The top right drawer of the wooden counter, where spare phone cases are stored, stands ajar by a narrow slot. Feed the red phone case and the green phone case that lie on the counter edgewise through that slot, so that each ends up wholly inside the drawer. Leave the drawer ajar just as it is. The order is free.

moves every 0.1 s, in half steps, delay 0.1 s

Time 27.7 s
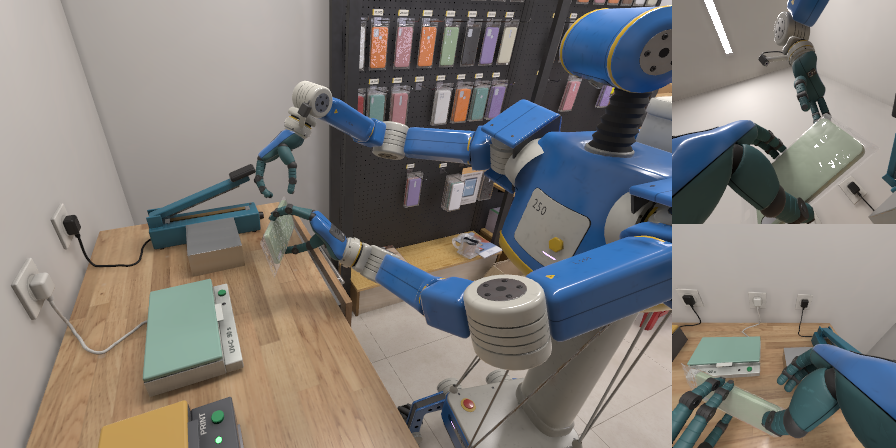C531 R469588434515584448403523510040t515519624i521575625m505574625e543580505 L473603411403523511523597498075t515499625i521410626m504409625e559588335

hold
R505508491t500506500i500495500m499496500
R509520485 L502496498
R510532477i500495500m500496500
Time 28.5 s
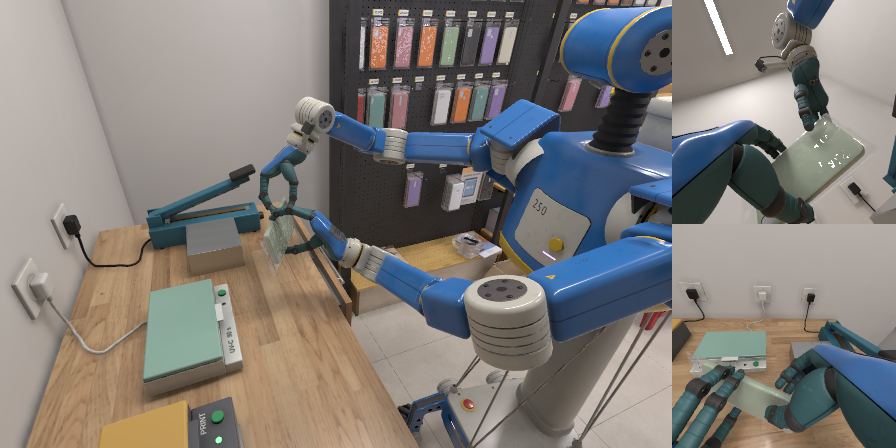C531 R471597428515584448403524509023t516527624i521565626m504567625e543585505 L473603411403523511522597498075t515499625i521410626m504409625e559588335

Rt500504500i500494500m500496500
R504496498t500504500i500494500m500496500
R504496498t500505500i500494500m500496500
Rt500505500i500494500m500496500
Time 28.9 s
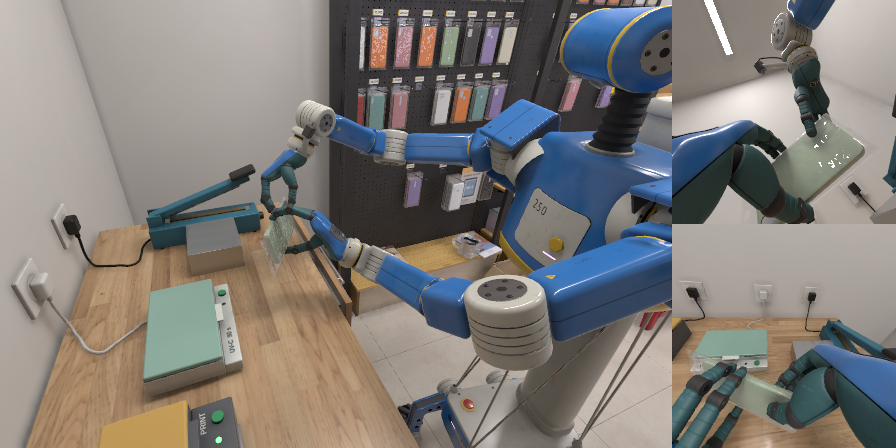C531 R471598428515584448403523509014t515532624i521559626m504563625e543585505 L473603411403523511522597498075t515499625i521410626m504409625e559588335

Rt500505500i500494500m500496500
Rt500500499i500499499m500496500
Rt500499499m500495500
Rm500495500
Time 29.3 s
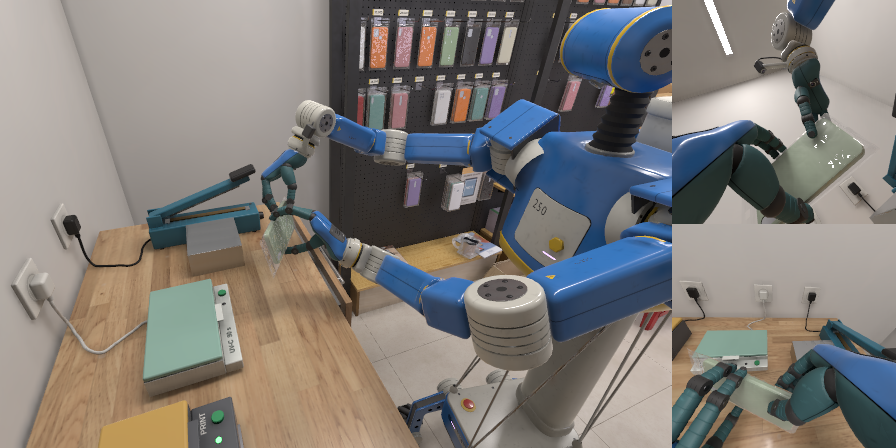C531 R471598428515584448403524509009t515533624i522557626m504557625e543585505 L473603411403523511522597498075t515499625i521410626m504409625e559588335

Rm500495500 L510496497t501492500i500505500m500503500
Rt500504500i499498500m500500499 L519494492t499500500i500501500m500501500
Rt501510498i499495499m500500499 L531490487500498500500t500502500i500498500m500498500
Rt501515496i499492497m500499498 L539486484500498498500t499504500i500496500m500495500
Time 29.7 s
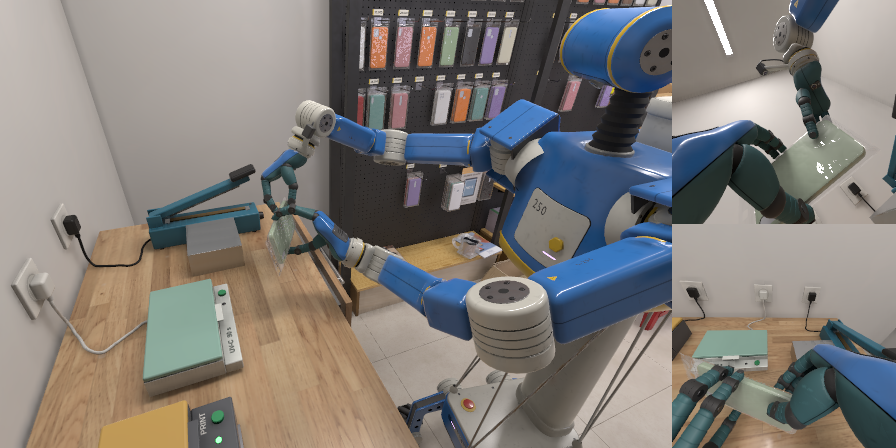C531 R471598428515584448403524509009t515531625i521556625m504556625e543585504 L475603411403523511523597498076t515500625i521409626m504409625e560588334

R505496506502498502500m500496498 L542484480501494492500t500506500i500493500m500490500e507484473
R508496519507494505500t501513496i500491497m500494498e507502511 L540482474502488482500i500493500
R514494539513488511500e515500525 L535482470503484474500i500495500
R520492556518482516500e524498540 L529482467505480469500m500499500
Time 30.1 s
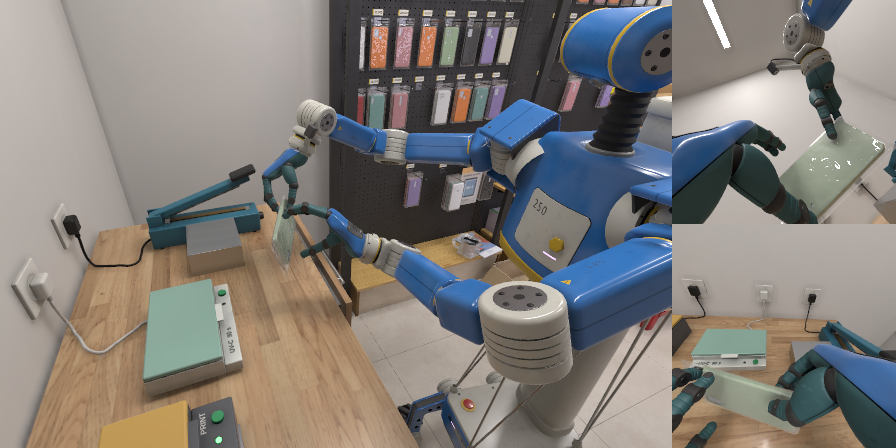C531 R472598432514587452402520506006t515534624i521555625m504556625e545585507 L483601405406534504534594501092t515507625i521400626m504399625e562584327

R523492568522476520500 L527484465505478467500i500499500
R526494574524474522500 L525484465505478467500
R526498576524474522500 L525484465505478467500
R526502576524476522500 L525482465505478467500
